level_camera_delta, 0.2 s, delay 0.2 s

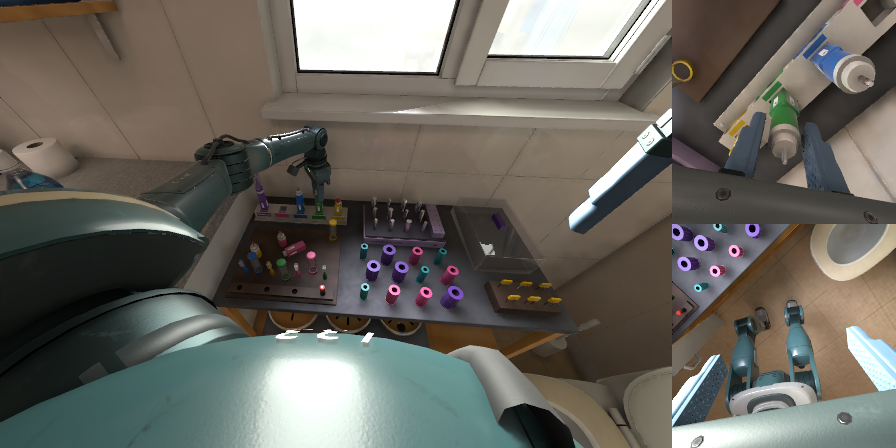R 267 137 105, 0 100 0, 85 0 -53, 110. L -63 504 616, -1 100 0, -44 0 90, 34. Base. Head 32 47. Camera 604, 0 73 68, 100 0 0

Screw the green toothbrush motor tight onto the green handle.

L500500500500528500485 B500500500
